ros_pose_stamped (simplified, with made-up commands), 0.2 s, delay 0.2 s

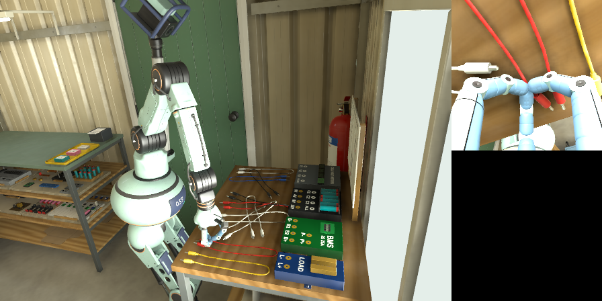R 326 -238 1, 0 0 -100, -86 -51 0, 0, tips 0 -6 132, 10 5 132, -5 3 133. Base. Camera 714 -1019 711, -33 86 -39, 94 32 -9
pose: {position: {x: 0.3259, y: -0.2378, z: 0.0010}, orientation: {x: 0.868, y: -0.497, z: -0.001, w: 0.000}}
gripper: {position: 0.0000}
thumb: {thumb_x: 0.0000, thumb_y: -0.0063, thumb_z: 0.1320}
index: {index_x: 0.0101, index_y: 0.0049, index_z: 0.1324}
middle: {middle_x: -0.0052, middle_y: 0.0027, middle_z: 0.1326}
base: {forward: 0.0000, left: 0.0000, turn_left: 0.000}

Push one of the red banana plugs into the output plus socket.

pose: {position: {x: 0.3260, y: -0.2378, z: 0.0393}, orientation: {x: 0.868, y: -0.497, z: -0.001, w: 0.000}}
thumb: {thumb_x: 0.0000, thumb_y: -0.0023, thumb_z: 0.1300}
index: {index_x: 0.0032, index_y: 0.0019, index_z: 0.1284}
middle: {middle_x: 0.0018, middle_y: -0.0014, middle_z: 0.1277}
base: {forward: -0.0002, left: -0.0001, turn_left: 0.000}
